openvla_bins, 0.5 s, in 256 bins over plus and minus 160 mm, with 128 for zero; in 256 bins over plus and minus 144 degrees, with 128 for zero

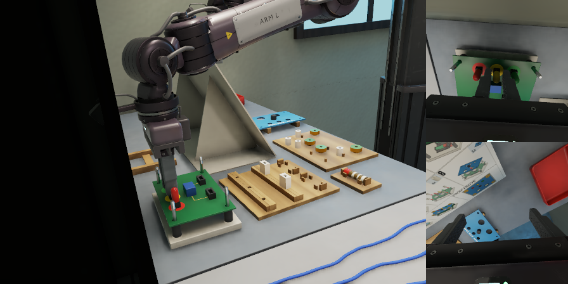R 25 -275 1023, 9 93 36, 10 -37 92, 110. L -75 72 544, 9 93 35, -33 -30 89, 18. Base. Camera 322, -9 -93 -36

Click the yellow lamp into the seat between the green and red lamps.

128 128 128 128 128 128 255 127 107 120 128 128 128 43 128 128 128
